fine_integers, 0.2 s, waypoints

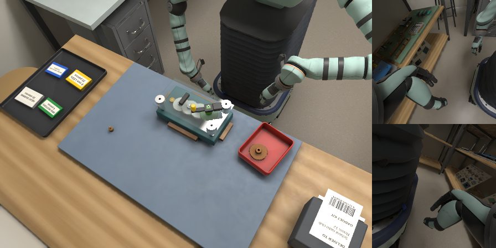R 269 -142 316, -32 16 -93, 44 90 0, 10, tips 13 23 104, 13 56 105, 5 37 62. L 354 189 614, -43 0 -90, -79 48 38, 40, tips 13 -13 105, 18 -65 105, 3 -65 105. Base. Camera 1033 348 1558, -37 -34 -86, -55 83 -10
26930,-14243,31556,-6353,-27127,-1183,1033,1287,2319,10406,1308,5566,10491,511,3658,6247,35363,18939,61420,14040,-23548,-3120,4025,1296,-1251,10481,1758,-6543,10539,333,-6529,10517,0,0,0

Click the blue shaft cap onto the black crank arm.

25881,-13665,29257,-6376,-27179,-1125,1313,1282,2157,10436,1275,5713,10511,498,3668,6305,35356,18925,61401,14034,-23538,-3127,4054,1327,-1272,10479,1762,-6591,10535,283,-6543,10509,13,1,0
